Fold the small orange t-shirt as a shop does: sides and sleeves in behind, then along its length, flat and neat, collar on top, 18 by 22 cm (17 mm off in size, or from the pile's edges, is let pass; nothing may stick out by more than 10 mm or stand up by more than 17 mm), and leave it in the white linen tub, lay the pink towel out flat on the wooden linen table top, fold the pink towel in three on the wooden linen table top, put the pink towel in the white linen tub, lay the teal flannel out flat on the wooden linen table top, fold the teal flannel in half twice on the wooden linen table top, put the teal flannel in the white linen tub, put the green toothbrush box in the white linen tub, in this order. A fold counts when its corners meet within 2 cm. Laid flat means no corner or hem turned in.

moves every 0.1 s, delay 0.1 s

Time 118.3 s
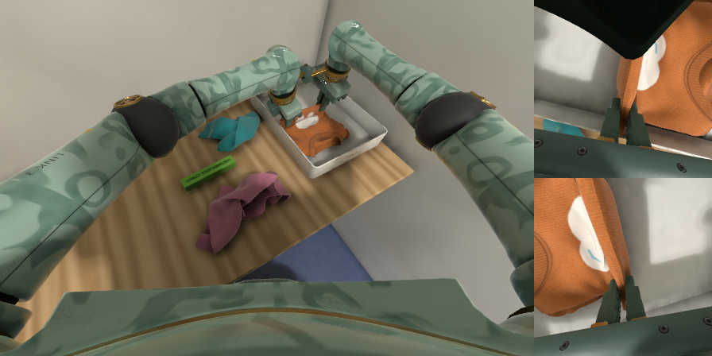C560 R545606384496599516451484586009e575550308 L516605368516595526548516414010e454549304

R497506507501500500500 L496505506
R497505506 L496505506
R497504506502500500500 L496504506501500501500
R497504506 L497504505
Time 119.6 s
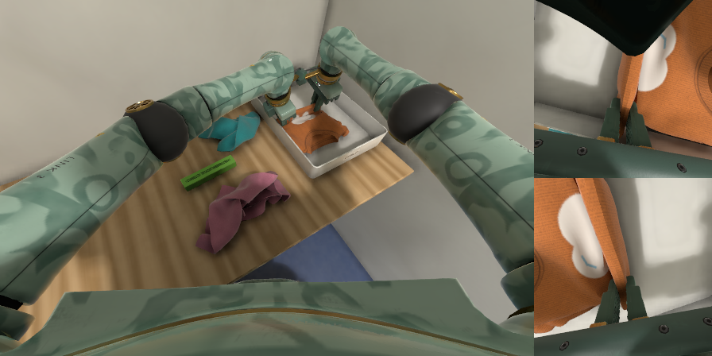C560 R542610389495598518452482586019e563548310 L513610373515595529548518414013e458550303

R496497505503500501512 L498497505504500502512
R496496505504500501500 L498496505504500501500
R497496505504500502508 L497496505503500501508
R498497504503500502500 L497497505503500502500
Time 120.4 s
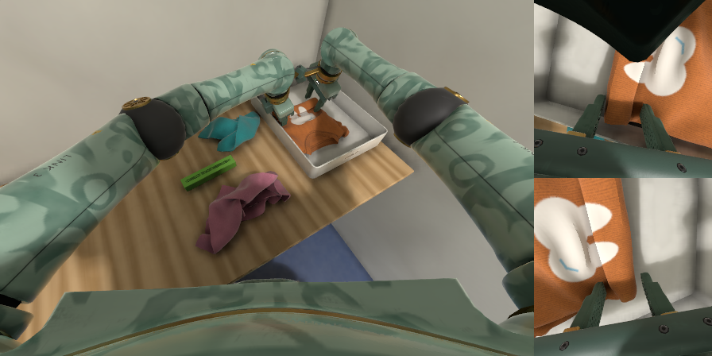C560 R540609393491596527453472584050e565549309 L511608377511592536547527416050e457549303

hold
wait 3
L501499499
hold
hold
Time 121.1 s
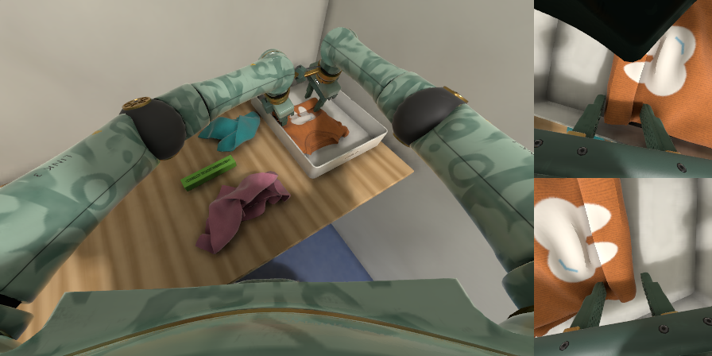C560 R540609393491596527453472584050e565549309 L511608377511593536547527416050e457549303

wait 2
R500494499 L500495500
R500490499 L500490499
R501486499 L500486499
R500484498 L500485498
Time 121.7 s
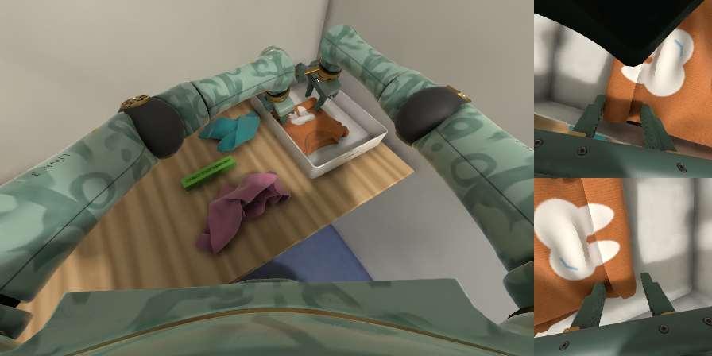C560 R540607393491596527453472584050e566548309 L511606377511592536547527416050e457548303

R501481497 L501481498
R502478497 L501478497
R503474496499500500500 L502474495499500499500
R503472496498499500500 L501472492497500499500
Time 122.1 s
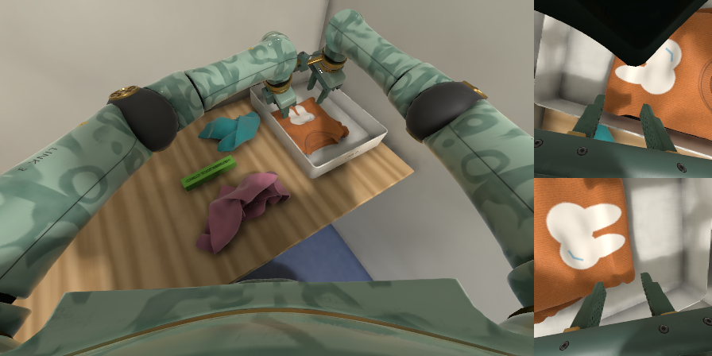C560 R540599393491596527453472584050e570546310 L512598376511592537547527416050e455545304

R506471496497499500500 L497471487496500498500
R509470495496499501500 L495471482495500497500e480486504
R511471495 L493473479495500498500
R512474496497500500500 L493475477496500498500
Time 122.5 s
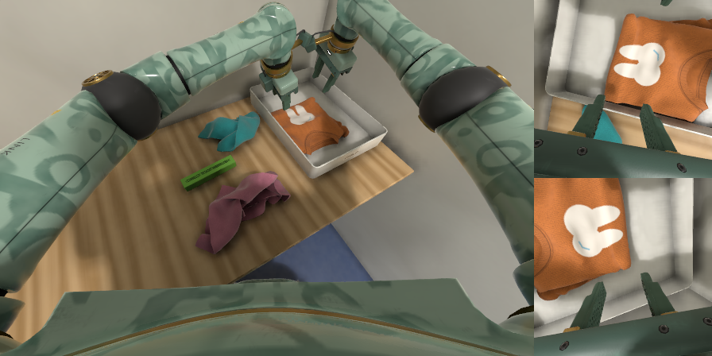C560 R543587391490597523452475584050e573541310 L511586371514594532548522415050e449540306

R512479496497500500500 L493479478496500498500
R510481497498500500500 L492483480496500499500
R509485497498500500500 L494485483497500499500
R507487498 L496488486497500499500
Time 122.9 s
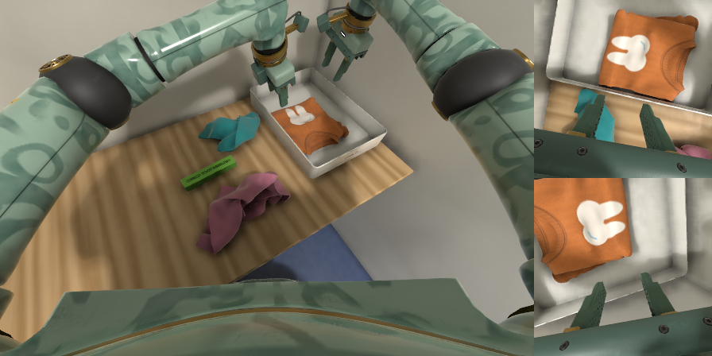C560 R548578390490598520452478585050e575536311 L508577362516595527549516414050e440536307

R503492499 L497493491
hold
hold
hold
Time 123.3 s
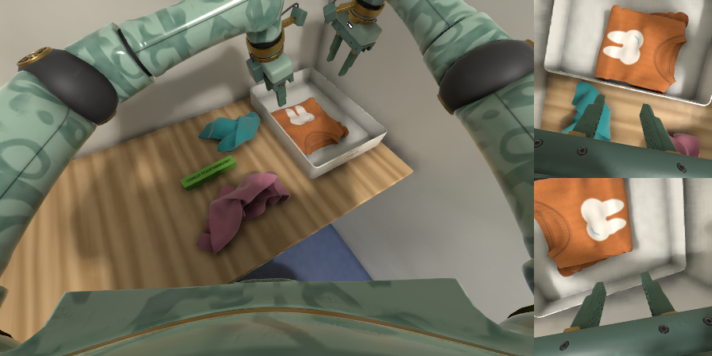C560 R550574390490598518452479585050e575534311 L507574358517595525549514414050e437535307

R505502494500500499500 L503503501
R509505489499500497500 L506507503499499499500
R512507487499499496500 L509510504498499499500
R512507487499499496495 L510510505498499499504
